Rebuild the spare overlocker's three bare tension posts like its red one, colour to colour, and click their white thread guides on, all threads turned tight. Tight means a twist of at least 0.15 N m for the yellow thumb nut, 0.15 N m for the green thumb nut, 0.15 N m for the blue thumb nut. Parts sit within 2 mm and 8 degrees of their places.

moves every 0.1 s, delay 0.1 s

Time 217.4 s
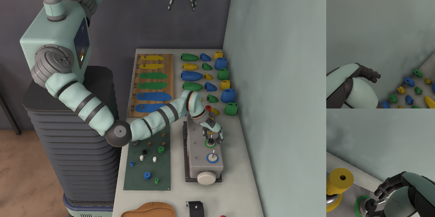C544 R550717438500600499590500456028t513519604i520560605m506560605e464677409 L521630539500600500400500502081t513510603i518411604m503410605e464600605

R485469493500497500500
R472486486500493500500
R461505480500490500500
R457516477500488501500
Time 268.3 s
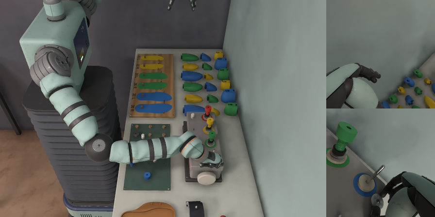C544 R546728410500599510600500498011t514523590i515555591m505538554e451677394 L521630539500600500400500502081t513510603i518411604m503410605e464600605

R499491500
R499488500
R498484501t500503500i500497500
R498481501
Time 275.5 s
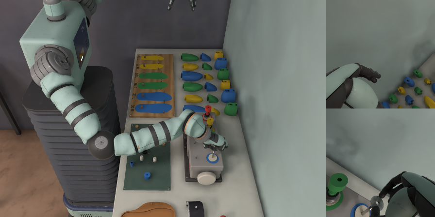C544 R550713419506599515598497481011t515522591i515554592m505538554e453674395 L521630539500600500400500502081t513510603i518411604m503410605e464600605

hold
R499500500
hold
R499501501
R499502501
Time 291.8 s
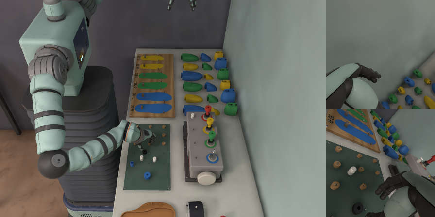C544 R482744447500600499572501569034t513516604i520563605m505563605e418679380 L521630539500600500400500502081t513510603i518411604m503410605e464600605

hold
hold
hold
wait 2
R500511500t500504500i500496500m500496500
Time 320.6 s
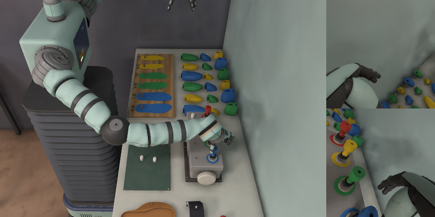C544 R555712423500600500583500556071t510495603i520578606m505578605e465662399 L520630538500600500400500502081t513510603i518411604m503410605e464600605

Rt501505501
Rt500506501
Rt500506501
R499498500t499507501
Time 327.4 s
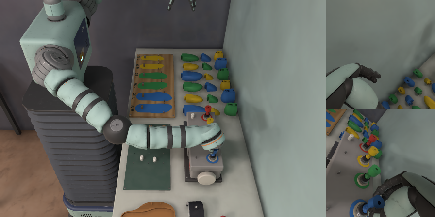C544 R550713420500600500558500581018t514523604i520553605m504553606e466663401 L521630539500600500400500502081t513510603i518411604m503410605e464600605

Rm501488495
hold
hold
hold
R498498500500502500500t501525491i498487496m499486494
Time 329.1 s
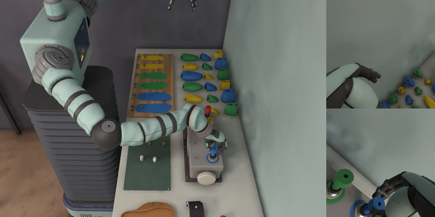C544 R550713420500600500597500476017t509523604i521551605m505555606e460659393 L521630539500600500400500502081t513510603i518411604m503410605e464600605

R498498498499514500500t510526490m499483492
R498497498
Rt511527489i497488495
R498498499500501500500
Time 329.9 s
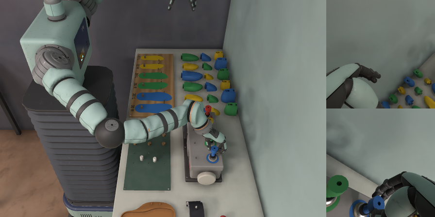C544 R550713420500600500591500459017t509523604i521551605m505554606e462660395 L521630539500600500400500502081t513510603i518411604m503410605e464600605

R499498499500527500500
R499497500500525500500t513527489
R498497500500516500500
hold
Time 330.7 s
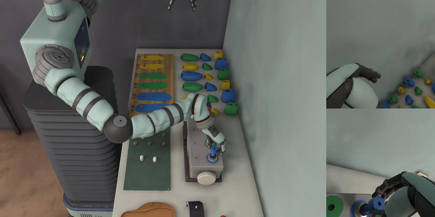C544 R550713420500600500572500430016t509523604i521551605m505554606e466662401 L521630539500600500400500502081t513510603i518411604m503410605e464600605

R498498499500522500500
R498497499499526500500t515528488i496487495
R498497499499525500500
R498497499500516500500
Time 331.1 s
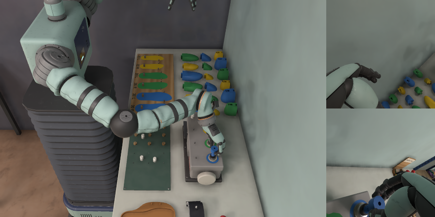C544 R550713420500600499545500411016t510523604i521550605m504555606e471663409 L521630539500600500400500502081t513510603i518411604m503410605e464600605

R497497499500507500500
hold
hold
R497498499500513500500t515527489i496488495
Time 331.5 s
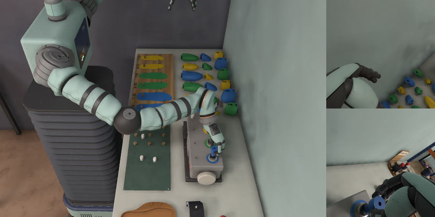C544 R550713420500600499540500408017t510523604i521551605m505555606e472663410 L521630539500600500400500502081t513510603i518411604m503410605e464600605

R497498499500524500500
R498498499500528500500
R497498499500527500500
R495498499500517500500t499522491i497491496m500484493
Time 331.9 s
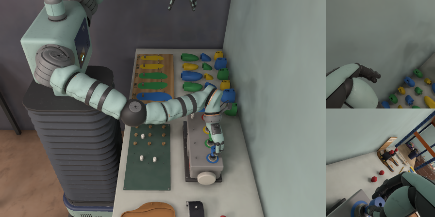C544 R551713419500600500504500400001t524536600i520546603m504553605e477662421 L522630539500600500400500502081t513510603i518411604m503410605e464599605

R493497502500506500500t492513495i498491497m500484494
Rt491505499i499493498
Rt491503500m500488496
Rt493500500i499495498m499490496
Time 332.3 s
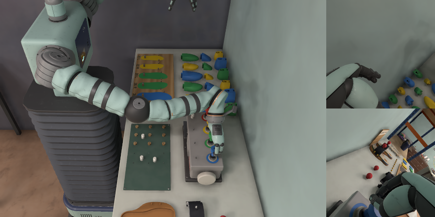C544 R551713418500600499498499400000t525541599i519545604m506550605e478661423 L521630538500600500400500502081t513510603i518411604m503410605e463599605

R494497506501495500500t492494503i500501500m499496498
R494498506501490500500t491482505i501512501m500507499
R494498505500489500500t490473505i501518501m500515499
R494498505500490500500t489469506i501517501m500516500
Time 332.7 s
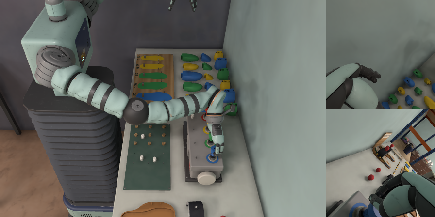C544 R551713418500600499508499400003t526539599i520555605m506556605e477662419 L521630538500600500400500502081t513510603i518411604m503410605e463599605

R494499507501491500500t487465505m500511500
R494500508501491500500t483463504m500504500
R494501508501492500500t480459503
R496499503500494500500t482475498e498498495
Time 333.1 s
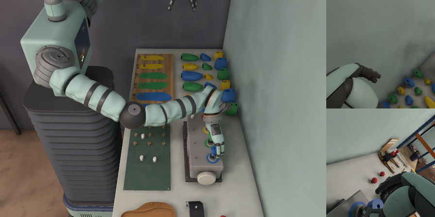C544 R550713420500600500520500402047t513506604i520565605m505566605e475663416 L521630539500600500400500502081t513510603i518411604m503410605e463600605

R499498501500494500500t497502500
R500499500500492500500t503513501
R500500499500485500500t506515502
R499499499500478500500
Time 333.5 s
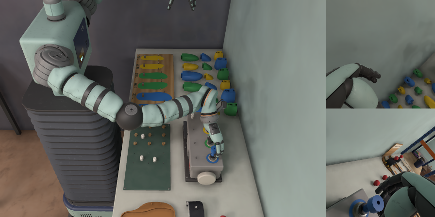C544 R550713420500600499534499406044t511509604i520565605m505566605e473662412 L521630539500600500400500502081t513510603i518411604m503410605e464600605

R498498499500472500500t502504500
R498497500501467500500
R498498501501463500500
R498498501501459500500
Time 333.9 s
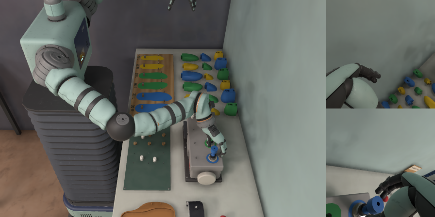C544 R550713420500600499574500433040t512513604i520565605m505566605e466662400 L521630539500600500400500502081t513510603i518411604m503410605e464600605

R499498500501457500500
R499499500500456500500e485492481
R499499500500455500500
R499498500501455501500
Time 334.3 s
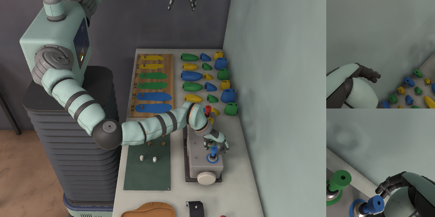C544 R550713420499600499600501494040t512513604i520565605m505566605e459659392 L521630539500600500400500502081t513510603i518411604m503410605e464600605

R499498500501457500500
R499498500501459500500
R499498500501462500500
R499498501501464499500
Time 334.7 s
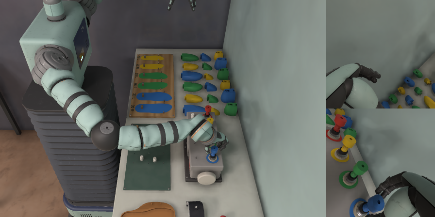C544 R549713419499600499584501554040t512513604i520565605m505566605e460660393 L521630539500600500400500502081t513510603i518411604m503410605e464600605

R499498501500469500500
R499498501500475500500
R498498502500485500500
hold
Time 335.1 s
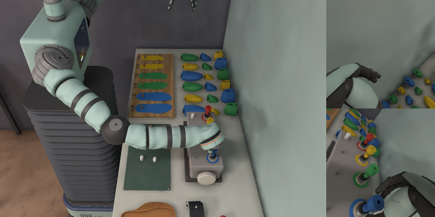C544 R550713420500600500559500581040t512513604i520565605m505566605e466662400 L521630539500600500400500502081t513510603i518411604m503410605e464600605

hold
hold
hold
Rt500502500i500497500m500498500
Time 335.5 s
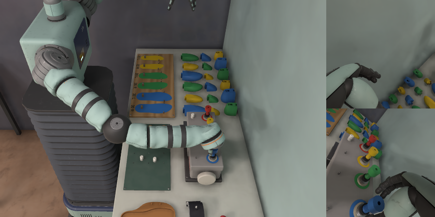C544 R549713420500600500559500581040t512513604i520565605m505566605e466662400 L521630539500600500400500502081t513510603i518411604m503410605e464600605

Rt500508500i500491500m500492500
Rt500512500i500488500m500488500
Rt500511500i500489500m500488500
Rt500504500i500494500m500495500
Rt500500499i499499500m500500499
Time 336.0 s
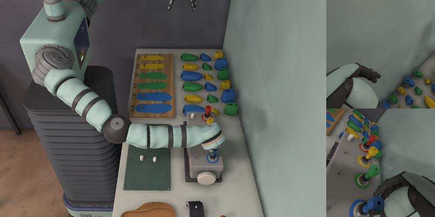C544 R549713420500600500559500581021t512521605i521555606m505555606e466662400 L521630539500600500400500502081t513510603i518411604m503410605e464600605

Rt501512497i498494498m500495498
Rt503524491i498488495m499489495
R499498500t504531487i498484494m499485494
Rt503527489i498486495m499488495
Rt501522492i498488496m500489496
Rt501525490i497486495m500488495
Rt502528488i497484494m500486494
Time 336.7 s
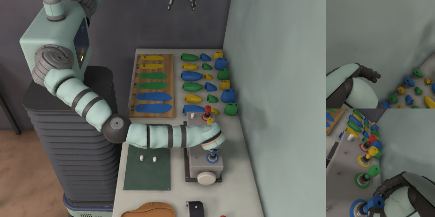C544 R549713420500600500559500581018t514524604i520554605m506555605e466662400 L521630539500600500400500502081t513510603i518411604m503410605e464600605

Rt502529487
R499498500500502500500
R499498500500511500500
R499498500499522500500
R500498500499530500500
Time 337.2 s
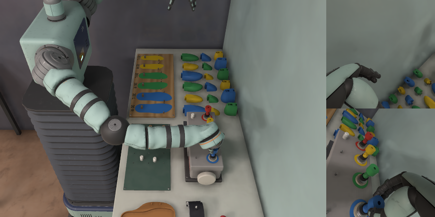C544 R549713420499600499572501570017t511524604i520553605m506555605e463662397 L521630539500600500400500502081t513510603i518411604m503410605e464600605

R500498499500535499500
R500498499500536499500m498484493
R501498498500536499500t510529488i498487495
R501497497500533499500t514529488m497482492
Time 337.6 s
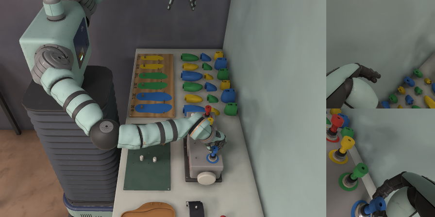C544 R549713421499600500597501525015t502525602i520549604m507556605e459658391 L520630539500600500400500502081t513510603i518411604m503410605e464600605

R501497496500528499500t518529488i498491496
R500497496500517499500
R500496496t521526490i497493497m500484492
Rt522524491i497494498m501484493
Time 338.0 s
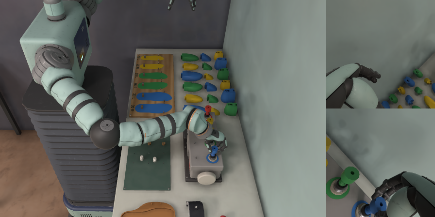C544 R549713421500600500600500500012t500526602i521547604m504556605e459658391 L521630539500600500400500502081t513510603i518411604m503410605e464600605

Rt523523491m501485493
Rt517517495i498496498m500489495
R500497496499496500500t506506499i499499499m499496498
R501497496499491500500t499500500i500500499m499500500
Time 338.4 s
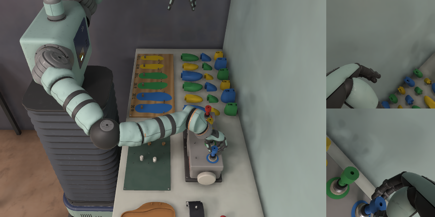C544 R549713421500600500600500504014t502526602i522548604m504557605e459657391 L521630539500600500400500502081t513510603i518411604m503410605e464600605

R501497496500490500500t499499500i500501500m499501500
R500497496500490500500t499499500i500502500m499501500
R500498497500490500500t499499499i499502500m499502500
R500498497500491500500t501494500i500507500m500505500
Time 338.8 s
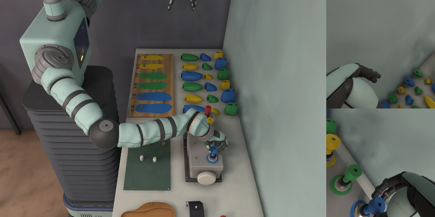C544 R550713420500600500598500520019t500523603i523552605m503558605e458657391 L521630539500600500400500502081t513510603i518411604m503410605e464600605

R499497498500495500500t507491501i499511500m501507500
R498494500t510493502i499512500m502504500
R495486502t509497502i498507501
R489482504500501500500t506500501i498502501
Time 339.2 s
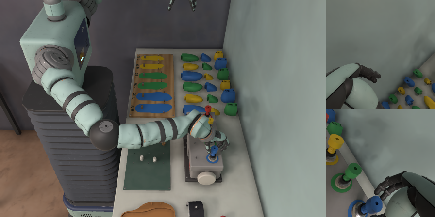C544 R549710420500600500597500524035t509515604i521564605m505563605e458656390 L521630538500600500400500502081t513510603i518411604m503410605e464600605

R474490508500504500500
R459502512500506500500
R452511513500508500500t501500500i500499500
R451516513500509500500
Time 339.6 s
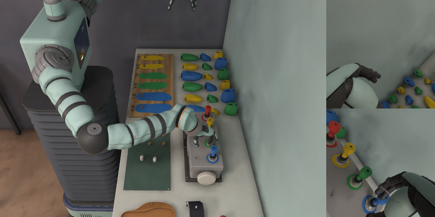C544 R534710424500600499599500515034t512516604i520563606m505563605e449654382 L521630539500600500400500502081t513510603i518411604m503410605e464600605

R451518514500510500500
R452519514500510501500
R453520514500510501500
R454521514500510501500
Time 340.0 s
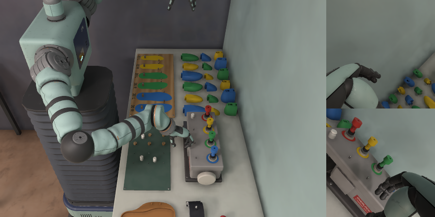C544 R513719430500600499600500500034t512516604i520563606m505563605e439657378 L521630539500600500400500502081t513510603i518411604m503410605e464600605

R456525513501510500500
R460530511501509500500
R468536509500508501500e490527506
R476540507500507501500e492529509
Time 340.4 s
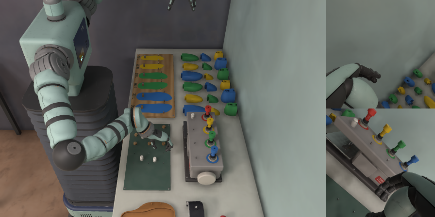C544 R496733435500600500599500486034t512516604i520563606m505563605e432668379 L520630539500600500400500502081t513510603i518411604m503410605e464600605

R485535504500505500500e493525509
R493526502
R497513501499501500500
R499503501
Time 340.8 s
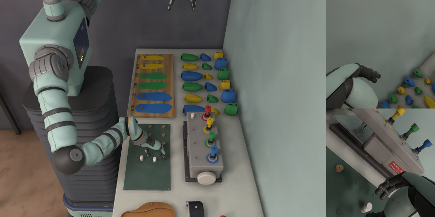C544 R492745436500600499598500481034t512516604i520563606m505563605e430676382 L521630539500600500400500502081t513510603i518411604m503410605e464600605

R499499501500500500500
hold
R499500500t500503500i500497500m500497500
R500508500t500505500i500494500m500495500
R500515501m500495500
